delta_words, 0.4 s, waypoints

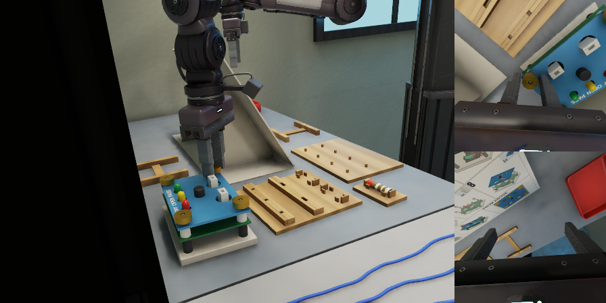R 15 110 1053, 0 100 0, 10 0 99, 110. L -47 244 571, 0 100 0, -46 1 -89, 31. Base. Camera 322, -3 36 93, 100 9 0

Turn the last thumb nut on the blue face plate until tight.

R right 0 L near 1 ccw 54 B500500500
